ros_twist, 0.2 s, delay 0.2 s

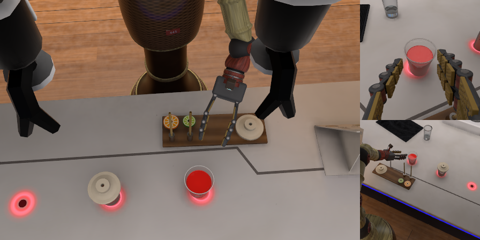R 761 -16 1117, 67 -50 -55, -55 -83 9, 58. Camera 1152 -217 2049, -45 11 -89, 27 96 -2

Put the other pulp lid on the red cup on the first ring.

twist: {linear: {x: -0.083, y: 0.197, z: -0.094}, angular: {x: 0.03, y: 0.03, z: 0.27}}
gripper: {position: 0.058}
